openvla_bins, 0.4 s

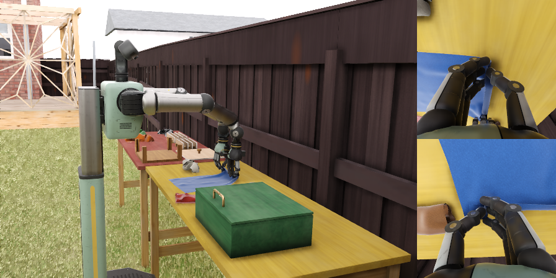R 144 196 2187, -5 99 16, -33 -17 93, 0, tips 0 -10 144, 23 -2 145, 0 7 149, -23 -2 145. L 77 166 2356, -6 98 17, 94 0 35, 0, tips 0 7 146, 23 -3 146, 0 -10 149, -23 1 146. Base. Camera 634, 1 -98 -18

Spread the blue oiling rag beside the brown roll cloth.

129 129 128 128 128 128 0 128 128 128 128 128 128 128 128 128 128 128 128 129 129 129 128 128 128 0 128 128 128 128 128 128 128 128 128 128 128 128 128 128 128
